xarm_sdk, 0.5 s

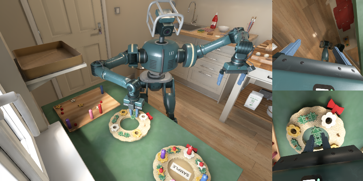R 484 -203 65, -1 0 -100, 37 93 0, 25. L 408 349 236, 0 0 -100, 0 -100 0, 110. Base. Camera 1138 -190 705, -82 0 -58, 0 100 -1
right.set_servo_cartesian([483.5, -203.1, 64.9, -179.8, -0.7, 158.4])
right.set_gripper_position(193)
left.set_servo_cartesian([407.7, 348.8, 236.3, -179.9, -0.1, 0.1])
left.set_gripper_position(850)
base.move(0.0, 0.0, 0.0)

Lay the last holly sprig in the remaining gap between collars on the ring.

right.set_servo_cartesian([538.9, -142.1, 60.0, -180.0, -0.2, 161.6])
right.set_gripper_position(125)
left.set_servo_cartesian([407.8, 349.0, 236.5, -180.0, 0.0, 0.1])
base.move(-0.2, 0.1, 0.0)
